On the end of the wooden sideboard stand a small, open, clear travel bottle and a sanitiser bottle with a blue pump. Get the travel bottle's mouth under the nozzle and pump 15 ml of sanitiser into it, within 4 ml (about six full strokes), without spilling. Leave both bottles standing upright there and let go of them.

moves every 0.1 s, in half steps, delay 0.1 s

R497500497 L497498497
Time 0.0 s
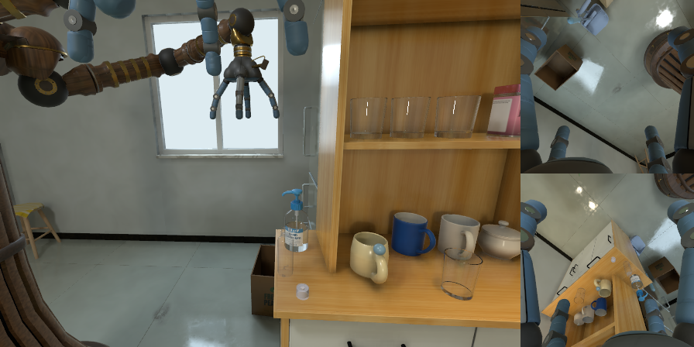C513 R477483315500600500507500600195t500390679i609500679m500609679r391500679e402434385 L481500467500600500493500400195t500610679i610500679m500390679r390500679e398444530

Lt500491504i495500502m500505502r505500502
R496498498 Lt500455512i483498507m500517507r517499507
Lt500417508i445496512m499555512r555497512
Lt500393487i434495509m499566509r566497509
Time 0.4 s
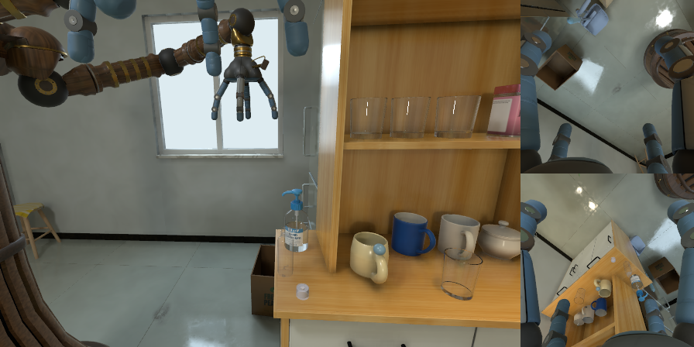C513 R477483315500600500507500600195t500390679i609500679m500609679r391500679e402434385 L481500467500600500493500400136t500565691i591498686m500409686r409499686e399444530

Lt500410472i438497502m499562502r562498502
Lt500448475i466498498m500534498r535499498
Lt500481487i492499500m500507500r507499500
Lt500494495i500500499m500500499r500500499
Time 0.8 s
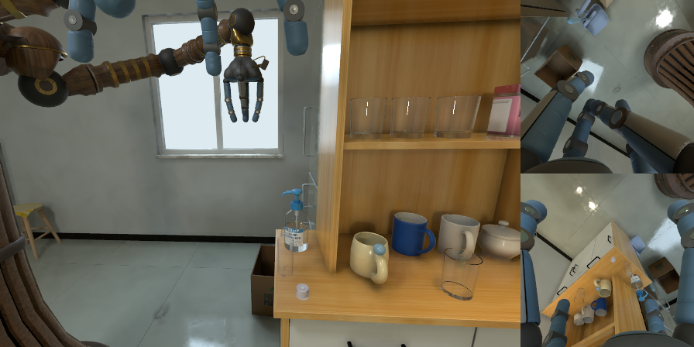C513 R477483315500600500507500600195t500390679i609500679m500609679r391500679e402434385 L481500467500600500493500400000t500476664i534495690m499466690r466497690e399444530

Lt500505503i496502490m500506490r504501490
Lt500509507i492504469m501508468r508503469
Lt500522514i501505450m501502451r500503450
Li507503456m501496457r492502456
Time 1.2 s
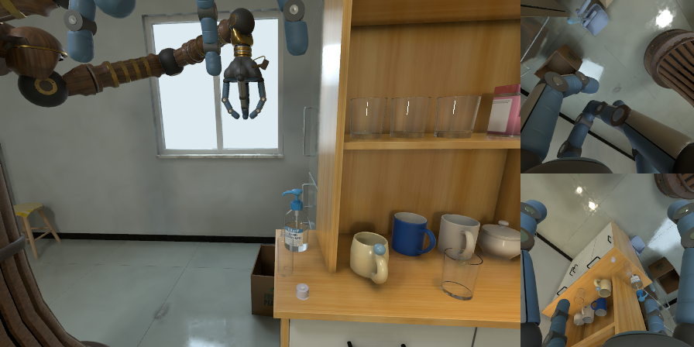C513 R477483315500600500507500600195t500390679i609500679m500609679r391500679e402434385 L481500467500600500493500400000t500478664i524499659m499464668r476499659e399444530

Lt500521513i510501474m501506463
Lt500507504i505500491m500496488r495500491
Lt500503502i503500497m500496496r497500497
Lm500496499
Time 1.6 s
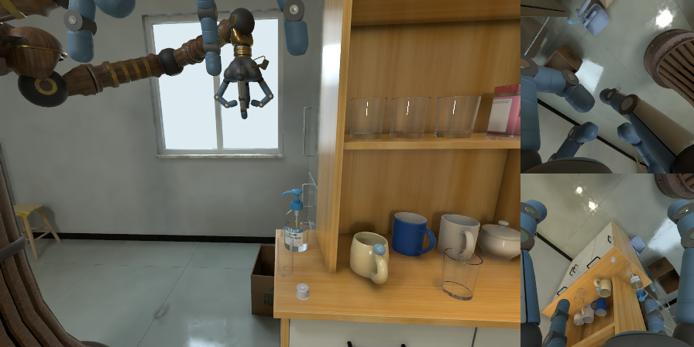C513 R477483315500600500507500600195t500390679i609500679m500609679r391500679e402434385 L481500467500600500493500400012t500500678i533500633m500467633r467500633e399444530

R497504503497496497500t500506500i494500500m500494500r506500500 L497500497m500498499r499500499
R497512508493492495500t500512500i489500500m500489500r511500500 L499502493499498499500
R496522517486486494500t500511500i489500500m500489500r511500500 L502504490497496497500
R496530522481480491500t500508500i489500500m500489500r511500500 L503506489496496498500
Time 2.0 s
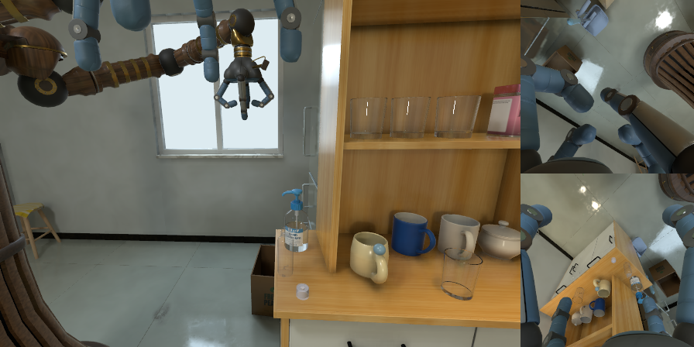C513 R477486317503600495501505600178t500401679i599500679m500599679r401500679e400437391 L482501466501600499494499400015t500500679i534500632m500466632r466500632e399445530

R496534528478476490500t500506500i489500500m500489500r511500500 L503508486496494498500
R496536531475476490500t500505500i489500500m500489500r511500500 L505508482494494497500
R497538530474476489500t500506500i489500500m500489500r511500500 L507510478494494497500
R497540530475474488500t500507500i489500500m500489500r511500500 L508512476494492497500
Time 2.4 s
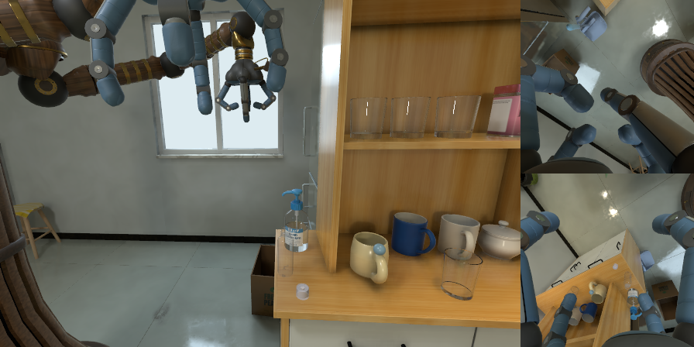C513 R477494324513597478484524596157t500409679i586500679m500586679r414500679e392446408 L483503462502600495499495400015t500500679i534500632m500466632r466500632e400447530

R496540531475474488500t500508500i489500500m500489500r511500500 L510514475493492495500
R496540531474474489500t500508500i489500500m500489500r511500500 L511516474493490495500
R496540531474474489500t500508500i489500500m500489500r511500500 L511516474493490495500
R497540530475476488500t500509500i489500500m500489500r511500500 L513516472492490494500
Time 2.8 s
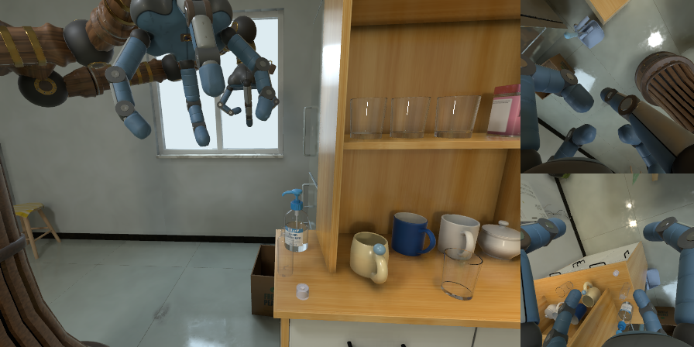C513 R478503330527589464468544584134t500419679i572500679m500572679r428500679e381458424 L486507457505599490506490401015t500500679i534500632m500466632r466500632e402451529

R497540530476476489500t500509500i488500500m500488500r512500500 L511516474492490494500e509516495
R494540529476474489500t500509500i488500500m500488500r512500500 L511516474492490494500
R494542529475474488500t500510500i488500500m500488500r512500500 L511516471492490494500
R494542529475476488500t500511500i487500500m500487500r513500500 L510516472492490497500
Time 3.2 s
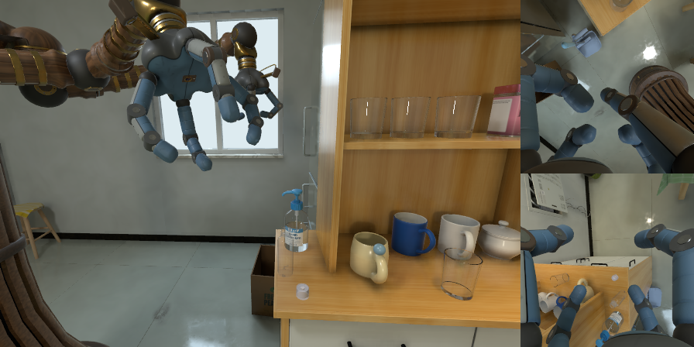C513 R478512337542579455457561566108t500431679i558500679m500558679r442500679e369472435 L490511451510598484513483402015t500500679i534500632m500466632r466500632e403454528

R496540528475474488500t500512500i494500500m500494500r506500500 L511516474492490497500
R496540528475474488500t500512500i495500500m500495500r505500500 L514518474492490494500
R496542528476474489500t500512500 L513518472492490494500
R496542528476474489500t500507498i486500496m500486496r514500496 L510516472492490494500
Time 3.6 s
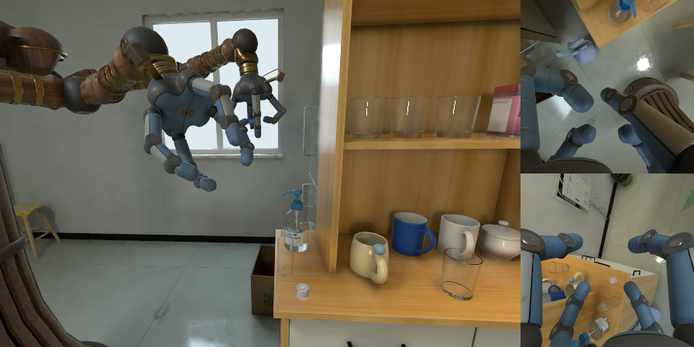C513 R479521344558565451452576544085t500446679i551500679m500551679r449500679e356488442 L493515445514597479520477405015t500500679i534500632m500466632r466500632e404459528

R496542528475476488500t500502500i499500500m500499500r501500500 L510516472493490495500e507514493
R496540528475474488500t500502500 L511516471492492497500
R497542527476474489500 L513516472490492495500
R497542527476474489500 L511518474492490494500
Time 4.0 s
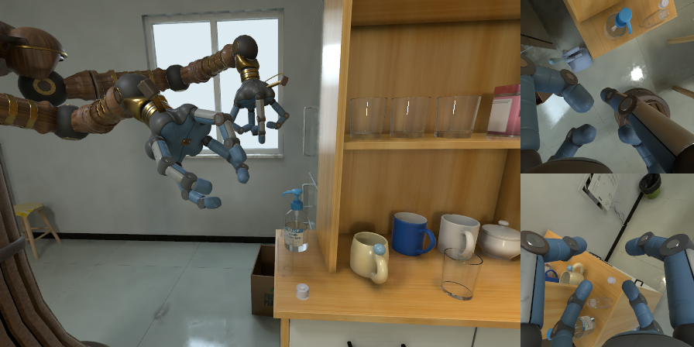C513 R479529351572550453452586518079t500450679i548500679m500548679r451500679e343510442 L496519439518595474526470408015t500500679i534500632m500466632r466500632e406462526

R497542527475474488500i501500500m500501500 L511518474492488494500
R496540525475474488500 L511516474492490494500
R496540525478474488500 L511516474493490495500
R497542527478474488500 L513516472493490495500
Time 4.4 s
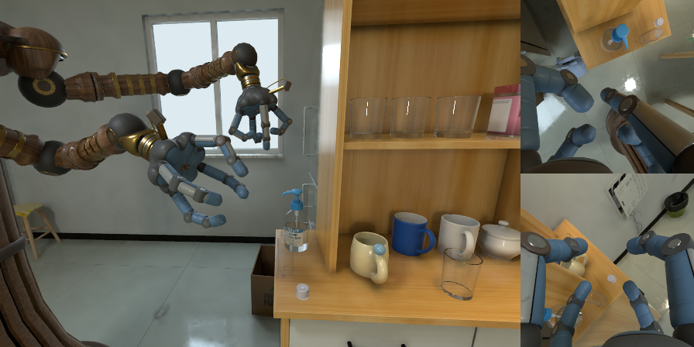C513 R479538357585535460459591493079t500451679i549500679m500549679r451500679e330537433 L499524434523593470532464413015t500500679i534500632m500466632r466500632e407466526

R497542527475472488500 L513518472492490494500
R497542527475472488500 L511518471490490495500e506522495
R499542525476474489500e460602393 L510516472490490495500e506518492
R499542525476474489500e468596388 L511516474493490495500
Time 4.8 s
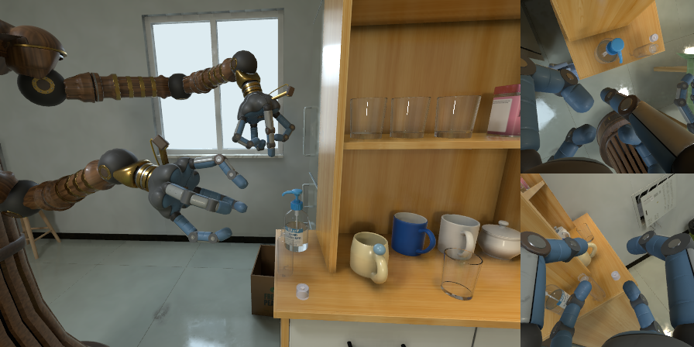C513 R480547364594521472470590468079t500451679i549500679m500549679r451500679e318562412 L503527427529590466538457418015t500500679i534500632m500466632r466500632e408470524

R499542525476472489500e473590381 L512520475493490495500
R502540526476474489500e479572376 L512514475492490494500e508534490
R502536520481478491500e489554393 L506508465493496495500e511572482
R502524514488484492500e499534425 L503494459495502494500e516610467
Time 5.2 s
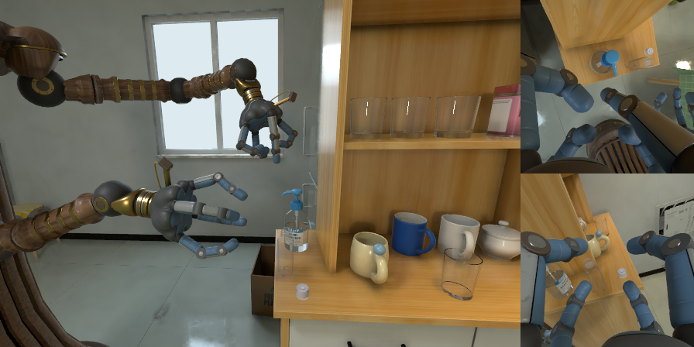C513 R481555370599510487485584448079t500451679i549500679m500549679r451500679e311578387 L506531421533587463541451423015t500500679i534500632m500466632r466500632e410479522

R504518510492488497500e504524442 L503494468497502494500e512632457
R503516506492490497500e507518448 L503502492499498496500e504636451
R501516507492490497500e505516449 L502516511499492501500e494636446
R509524510489488494500e513520431 L501520513499488501500e492604453
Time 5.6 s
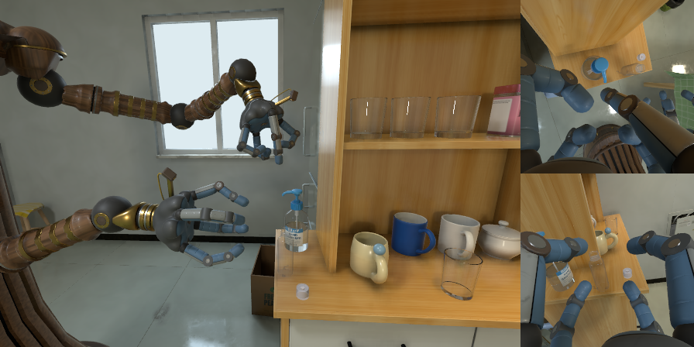C513 R482559373600507495492580441079t500451679i549500679m500549679r451500679e311582376 L507532419535585461542449425015t500500679i534500632m500466632r466500632e410508512

R521534514485484492500e527524399 L504516499499490499500e494560467
R524534511486484494500 L503508489499496499500e500526479
R518526502492490497500 L500504492499498499500
R513516502496494498500 L499500496
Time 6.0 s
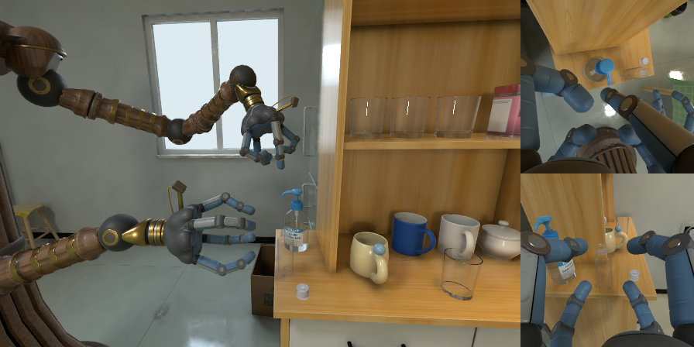C513 R488566375600502504501575434079t500451679i549500679m500549679r451500679e315586361 L508535418537585461545447428015t500500679i534500632m500466632r466500632e409516508

R511512503496494498500 L497498497
R513510502497494497500 L499498496499498499500
R513514499497496497500 L500500494
R513512499497496497500 L500500494
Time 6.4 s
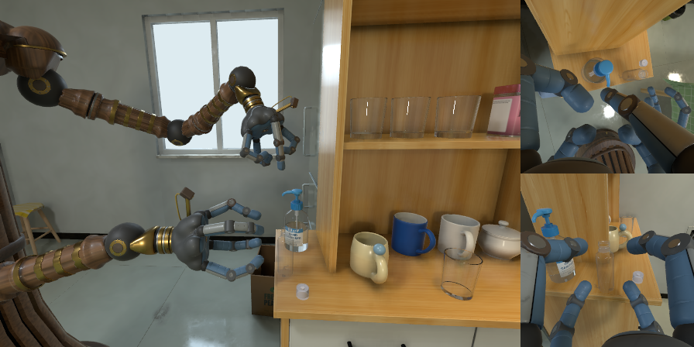C513 R492569376600501507504573431079t500451679i549500679m500549679r451500679e319586358 L508535418538584461545447429015t500500679i534500632m500466632r466500632e409517507

R510510502 L497500494
R507510499497498500500 L497500494500498500500
R507508502497496500500 L499500496
R509508498 L499500496499498499500
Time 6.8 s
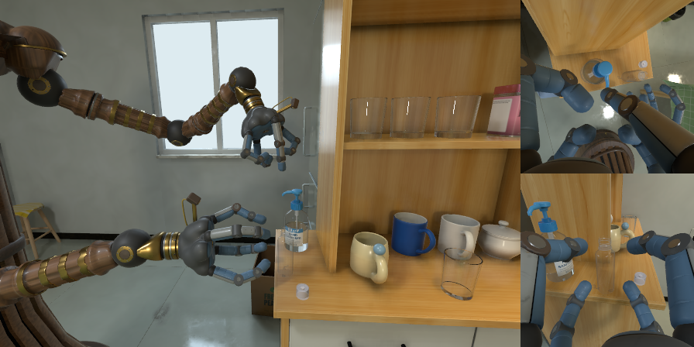C513 R494571377600501509506571430079t500451679i549500679m500549679r451500679e322586354 L509535417538584461546447429015t500500679i534500632m500466632r466500632e409517507

R507508499499498499500
hold
hold
L497498497
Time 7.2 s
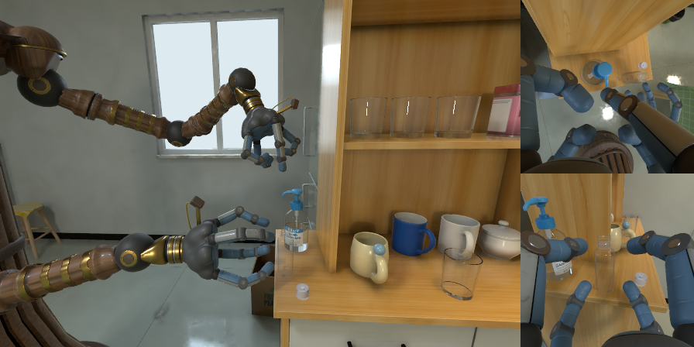C513 R496573377599500510507571430079t500451679i549500679m500549679r451500679e323586353 L509535417539584461546446430015t500500679i534500632m500466632r466500632e409518507

hold
R496498498
R493496498 L496496496
hold
hold
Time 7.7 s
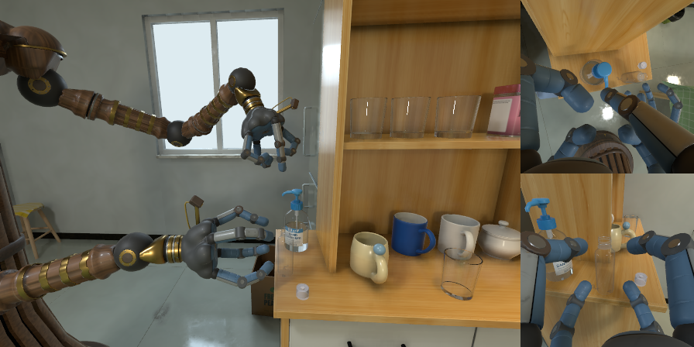C513 R495572377599500510507571430079t500451679i549500679m500549679r451500679e323586353 L509535416539584461546446430015t500500679i534500632m500466632r466500632e409518507

L497498497
hold
R499500499
R511506503
R525514507
R535514506
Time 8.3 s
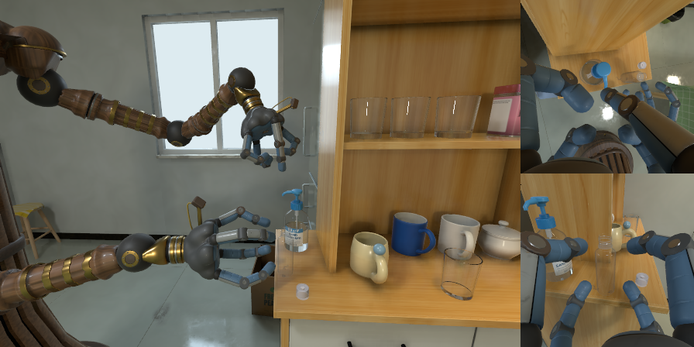C513 R498574377599500510507571430079t500451679i549500679m500549679r451500679e325585355 L509535416539584461546446430015t500500679i534500632m500466632r466500632e409518507

R535512506
R532506506
R525502504
R511500501
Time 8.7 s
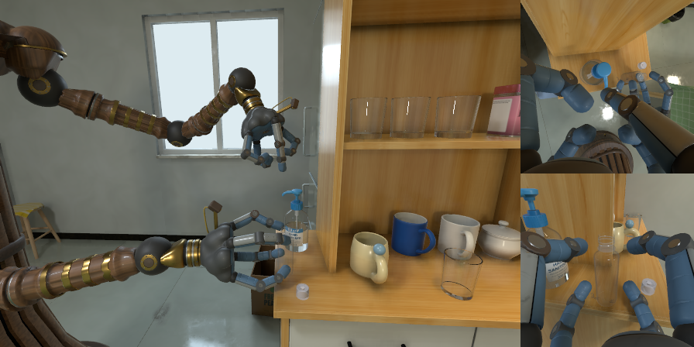C513 R507576378599500510507571430079t500451679i549500679m500549679r451500679e333583357 L509535416539584461546446430015t500500679i534500632m500466632r466500632e409518507

R500500500
hold
hold
Rt500503500i497500500m500497500r504500500
Rt500505500i494500500m500494500r506500500
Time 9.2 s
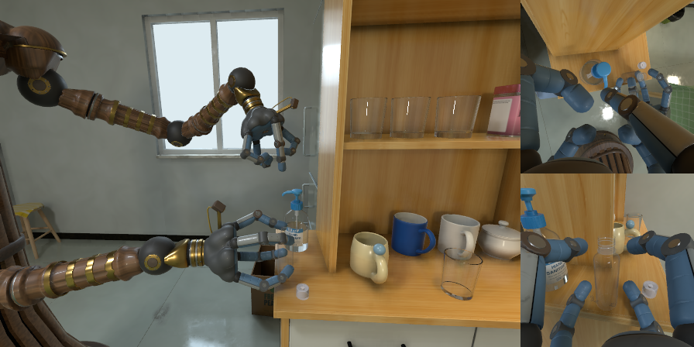C513 R507576379599500510507571430079t500451679i549500679m500549679r451500679e333583357 L509535416539584461546446430015t500500679i534500632m500466632r466500632e409518507

Rt500505500
Rt500505500i494500500m500494500r506500500
Rt500505500i494500500m500494500r506500500
Rt500505500i494500500m500494500r506500500
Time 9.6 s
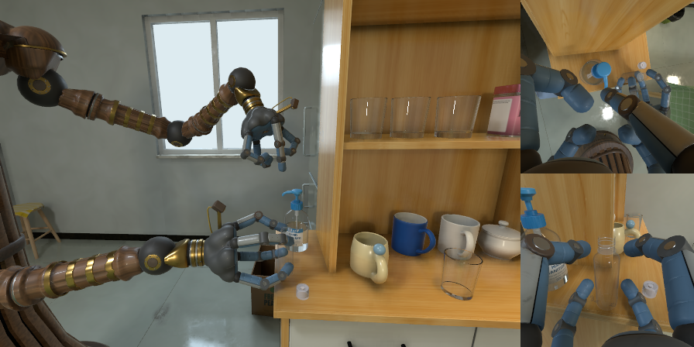C513 R507576379599500510507571430066t500457679i543500679m500543679r458500679e333583357 L509535416539584461546446430015t500500679i534500632m500466632r466500632e409518507

Rt500505500i494500500m500494500r506500500
Rt500505500i494500500m500494500r506500500
Rt500505500i494500500m500499500r501500500
Rt500505500i494500499
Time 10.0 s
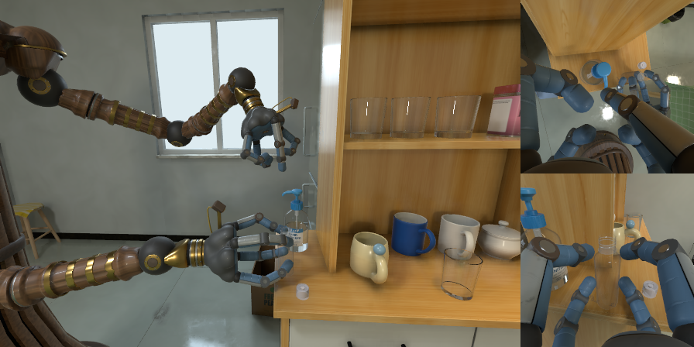C513 R507576379599500510507571430053t500464679i536500679m501537680r463499680e333583357 L509535416539584461546446430015t500500679i534500632m500466632r466500632e409518507

Rt500502500i499500499r500501499
Rt500502499i495500498m499492497r509501497
R496496498t500503498i494499497m500489496r511500496
R497480500m499491497r509500497
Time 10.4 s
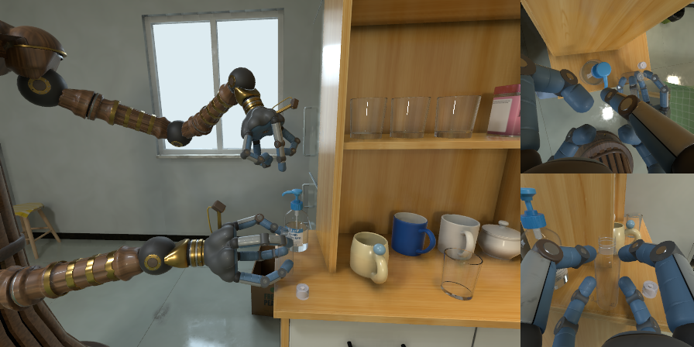C513 R507576379599500510507571430051t500466679i534501679m501536679r464499679e333583357 L509535416539584461546446430015t500500679i534500632m500466632r466500632e409518507

R497468503500498500500m499493498r508501498
R497474506503498503500
R494488508504496504500
R492492515504496504500m498494498r507502497
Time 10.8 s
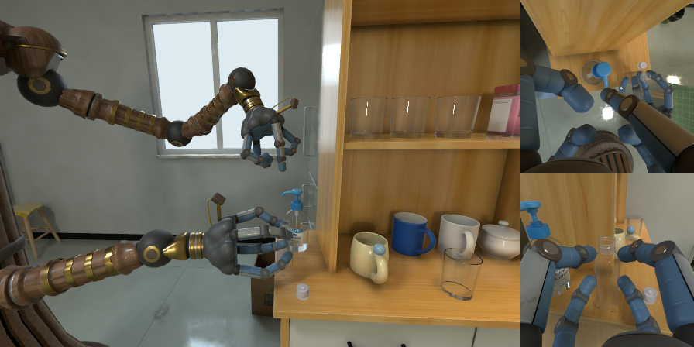C513 R507571380599501512507572431049t500466679i533500678m501535679r465499679e334583353 L509535416539584461546446430015t500500679i534500632m500466632r466500632e409518507

R491496511503496506500e511500474
R492494518503494506500e514500468
R494494511503494506500e516500467
R492494515503494506500e516498470
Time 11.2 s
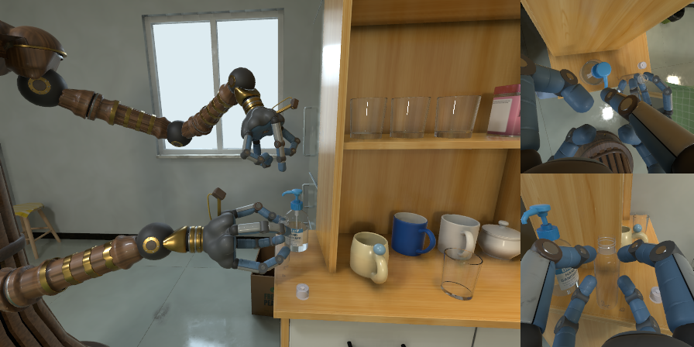C513 R506571383599505515506573432049t500466678i533500678m501535679r465499679e336584348 L509535416539584461546446430015t500500679i534500632m500466632r466500632e409518507

R492494515504496504500e517496471
R492498515504496504500e517496471
R494500514503494506500e518496470
R494498517503494506500e521494467
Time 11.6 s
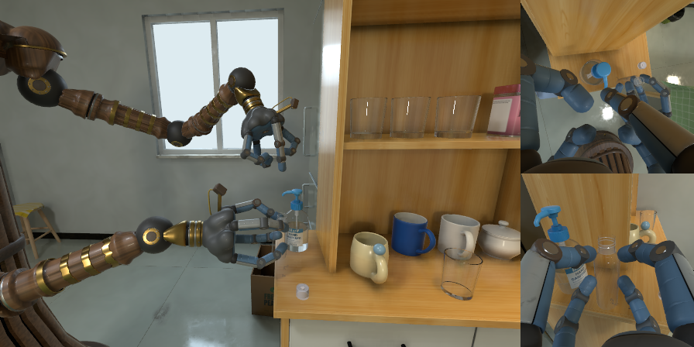C513 R504570387598509518505575434049t500466678i533500678m501535679r465499679e338583342 L509535416539584461546446430015t500500679i534500632m500466632r466500632e409518507

R494498514503494506500e521492464
R494496514503494506500e524490461
R492498515503494506500e526490460
R493494520505494506500e536484448
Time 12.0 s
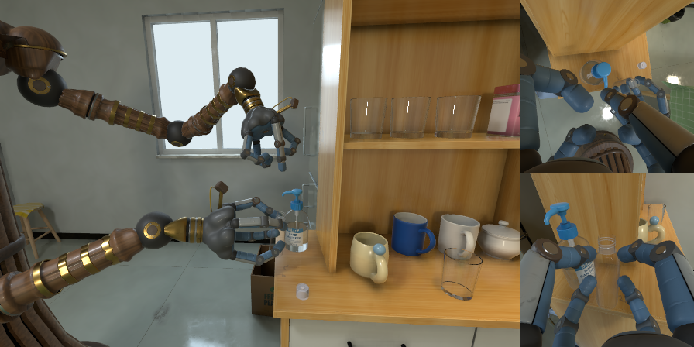C513 R504570390597512522504577436049t500466678i533500678m501535679r465499679e341582334 L509535416539584461546446430015t500500679i534500632m500466632r466500632e409518507

R492496524505492509500e550474430
R493496525504492510500i495499499r507503498e563462415
R492500524505492512500e571450408
R493500522505492512500e576442412
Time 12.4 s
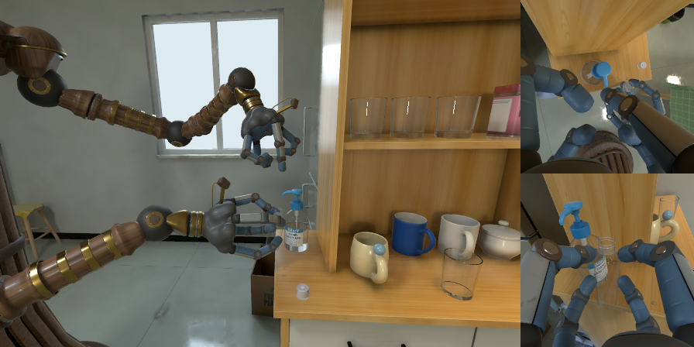C513 R502570396595517527503579439049t500466678i533500679m501535679r465499679e352575317 L509535416539584461546446430015t500500679i534500632m500466632r466500632e409518507

R493498520505492509500e579434417
R495496521504492507500e584420420
R496496520502492509500e590406426
R496496520502492509500e592400438
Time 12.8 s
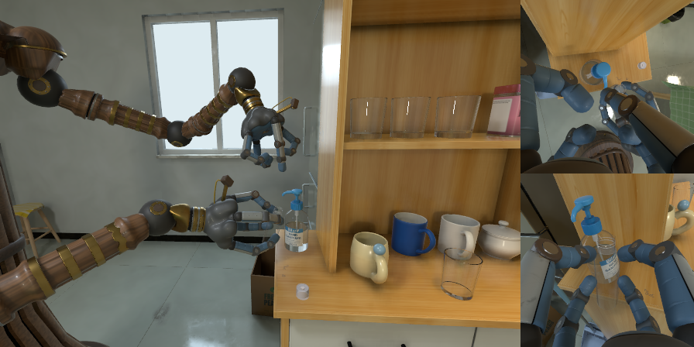C513 R501571401592522532501582442049t500466678i533500679m501535679r465499679e368559300 L509535416539584461546446430015t500500679i534500632m500466632r466500632e409518507

R496496517502494509500e589394449
R498496515502494509500e587388462
R498496515504494507500e586380473
R497498514504494507500t500504498m497494498e584372485
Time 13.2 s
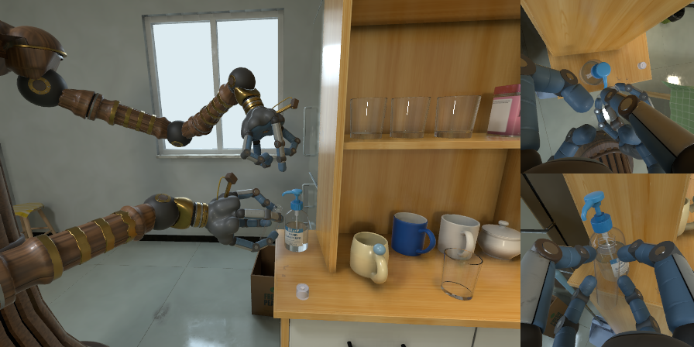C513 R501571404590526536498583444049t500466678i533500679m501535679r465499679e385536290 L509535416539584461546446430015t500500679i534500632m500466632r466500632e409518507

R496496517502494509500e582366501
R498496515502494509500e579362515
R498496515502494509500e569372529
R499496514502496509500e559380538
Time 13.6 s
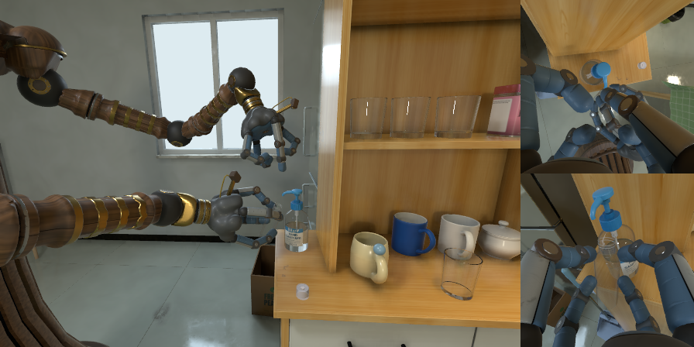C513 R501571408587529541497585447049t500466678i533500679m501535679r465499679e401508292 L509535416539584461546446430015t500500679i534500632m500466632r466500632e409518507

R498496515502496509500e550388546
R498494518502494509500e543394553
R498494513503496506500e528428542
Re512470522
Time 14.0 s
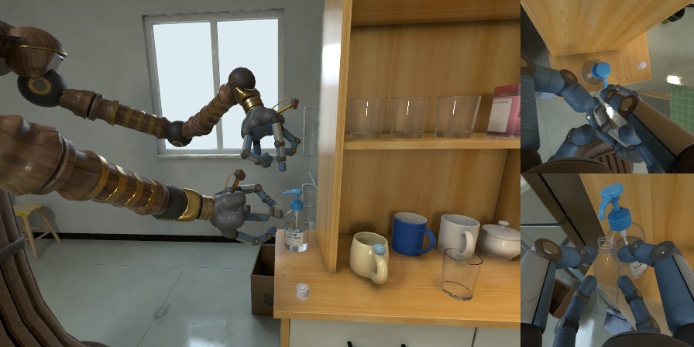C513 R501570412583532545495586449049t500466678i533500679m501535679r465499679e410487300 L509535416539584461546446430015t500500679i534500632m500466632r466500632e409518507

R497500500500500503500
hold
hold
R499496499e503494506 L506506495
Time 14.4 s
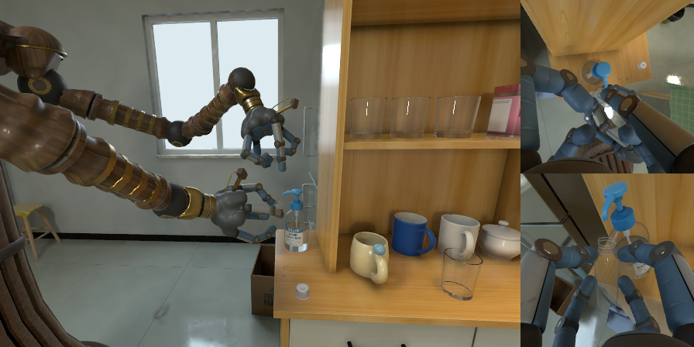C513 R501570412583533545493586449049t500466678i533500679m501535679r465499679e410486301 L509535416539584461546446430015t500500679i534500632m500466632r466500632e409518507

R503496497e508484517 L518518487
R506496497499500501500e510468523 L528530480
R506496497e514458536 L536538478501498499500
R506494497500500503500e515458535 L529536482
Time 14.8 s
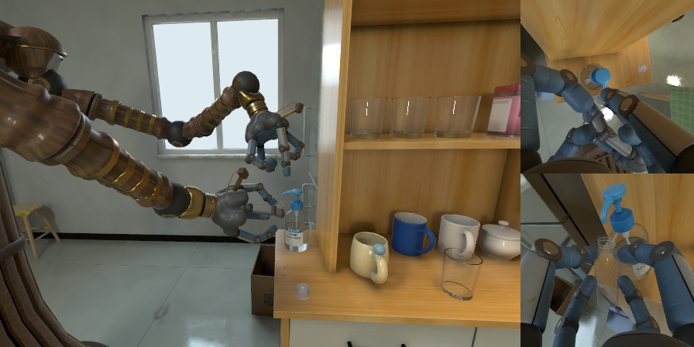C513 R502570412583534545493586449049t500466678i533500679m501535679r465499679e412479306 L514541413539584461546446430015t500500679i534500632m500466632r466500632e411518502

R504492496t500503499i496498498m497494498r508503497e510466532 L515530489
R500494497499500501500 L504520496
L499504499
R497498500 L497498500
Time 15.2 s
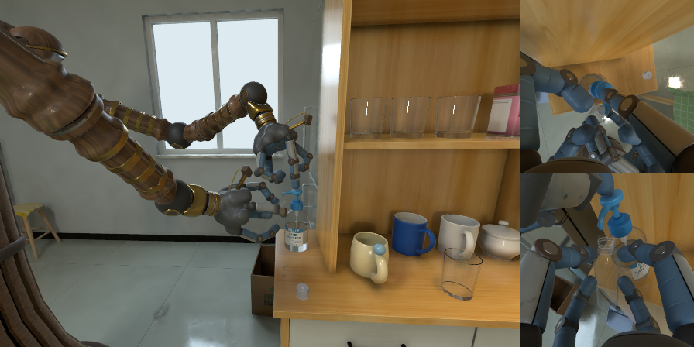C513 R503569411582535545492585449049t500466678i533500679m501535679r465499679e414473309 L517547411539584462546446430015t500500679i534500632m500466632r466500632e411519500

L499498499500498500500
L499498499
hold
hold
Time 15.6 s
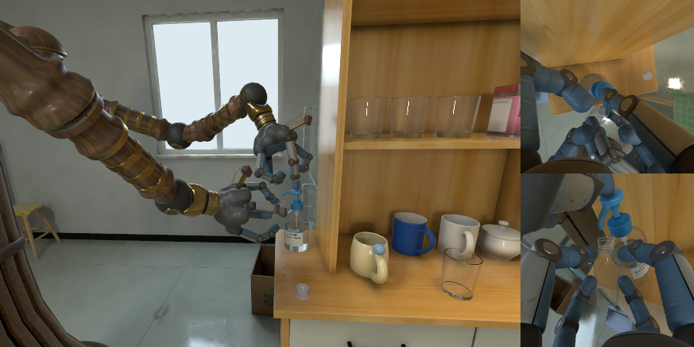C513 R503569411582535545492585448049t500466678i533500679m501535679r465499679e414473309 L518547411539584462547446430015t500500679i534500632m500466632r466500632e411519499

hold
L497496503
hold
hold
hold
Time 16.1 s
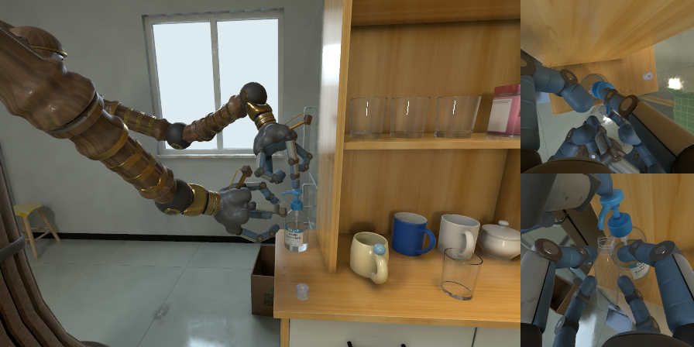C513 R503569411582535545492585448049t500466678i533500679m501535679r465499679e414473309 L518546411539584462547446430015t500500679i534500632m500466632r466500632e411519500

L496506498
L496514498
L497518500
L499524499
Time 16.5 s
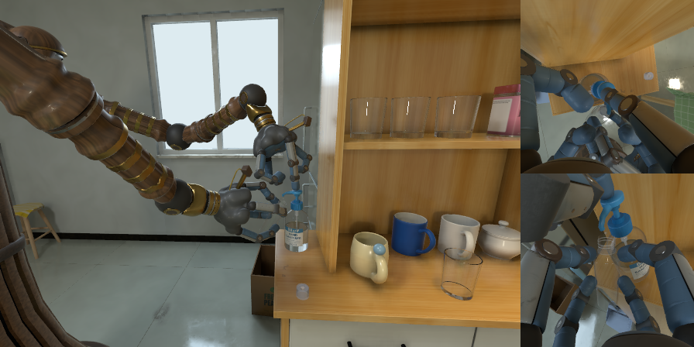C513 R503569411582535545492585448049t500466678i533500679m501535679r465499679e414473309 L517549412540583462547446430016t500501679i534500632m500466632r466500632e410521500

L497528497
L499528496e499506496
L500524497t500499499
hold
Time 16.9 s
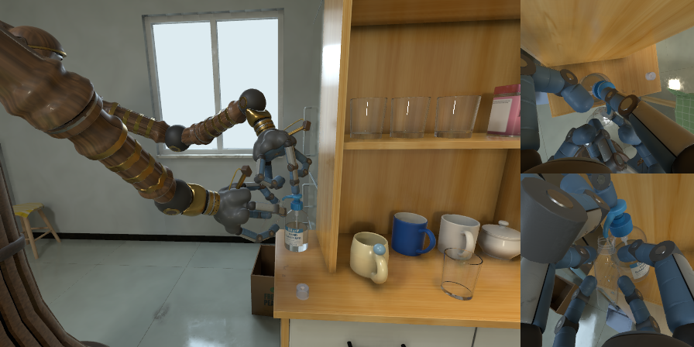C513 R503569412582535545492585448049t500466678i533500679m501535679r465499679e414474310 L517551412540583461547445431016t500501679i534500632m500466632r466500632e410522500

L497506497
L499492496t500498499
L499482496
L497480497t500498499
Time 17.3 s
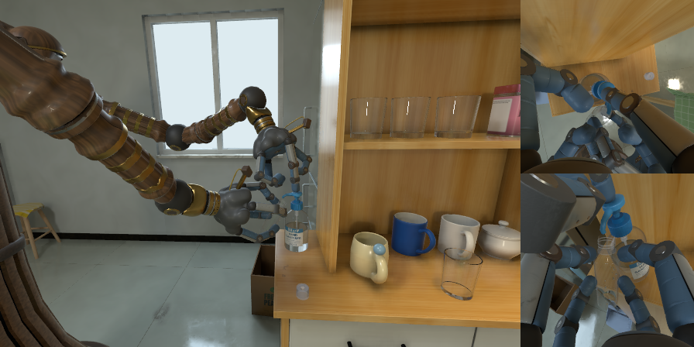C513 R503569411582535545492585448049t500466678i533500679m501535679r465499679e414474310 L517548411540583462547446430015t500500679i534500632m500466632r466500632e411520500

L497498497
L497516497
L497528500t500501500e497508497
Ri497499499m497493497 L497534500
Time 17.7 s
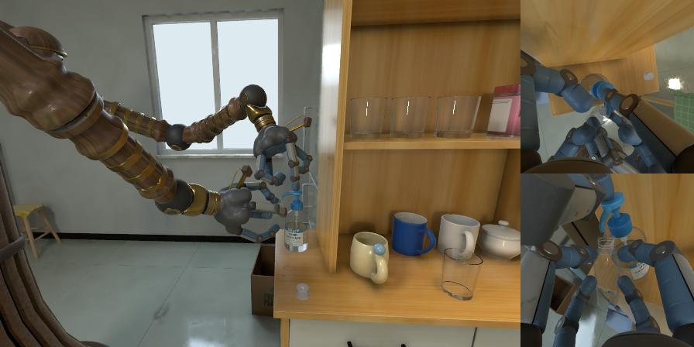C513 R503569411582535545492585448049t500466678i533500679m501535679r465499679e414473309 L517549411540583462547446430015t500500678i534500632m500466632r466500632e410521500

L499528499
Lt500498500
L499506496t500498500
L497492497
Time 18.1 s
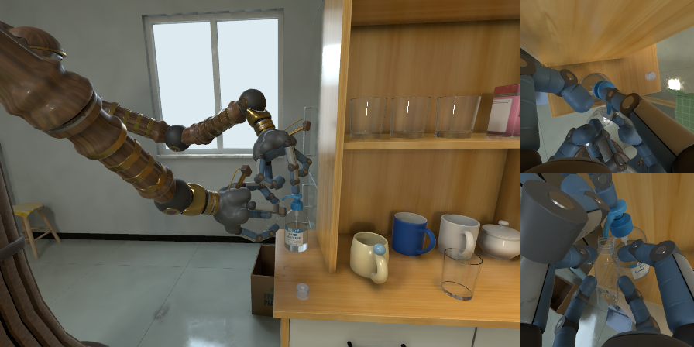C513 R503569411582535545492585448049t500466678i533500679m501535679r465499679e414474310 L517550412540583461547445431015t500500679i534500632m500466632r466500632e410522500

L499482496t500501500
L499480496
L497498497t500501500
L497516500t500499500
